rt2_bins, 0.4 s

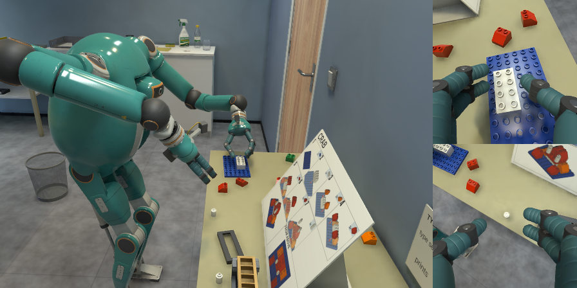R 428 -398 975, 39 43 -81, 64 -76 -9, 43, tips 0 -31 146, 12 30 147, -12 30 147. L 503 -40 855, 13 -80 -58, -98 -1 -21, 36, tips 0 27 146, 12 -26 147, -12 -26 147. Base. Camera 571 -1166 1422, -13 90 -43, 99 15 2

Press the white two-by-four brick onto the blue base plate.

0 128 128 128 128 128 128 167 128 128 128 128 128 128 128 128 128 144 140 126 128 128 128 181 128 128 128 128 128 128 128 128 128 128 128 128
